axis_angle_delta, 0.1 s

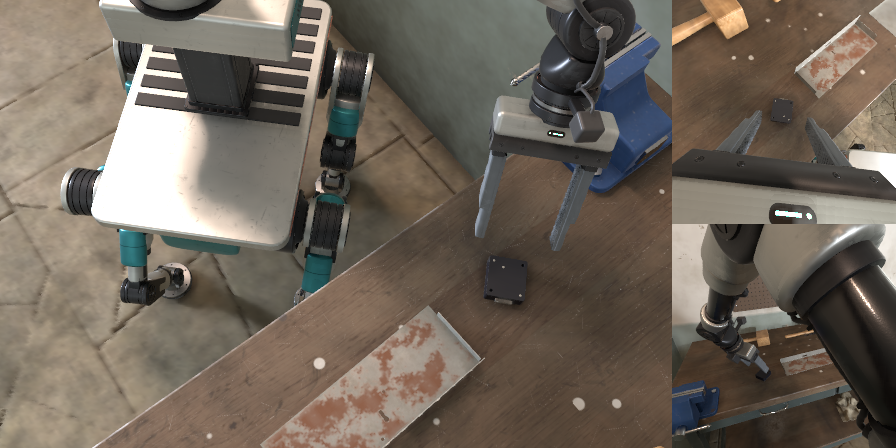R 330 502 966, 49 -2 -87, -4 -100 0, 82. Camera 690 327 1742, -40 -6 -92, -15 99 0

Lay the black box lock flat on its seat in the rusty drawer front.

position: 1.0 0.2 -1.8
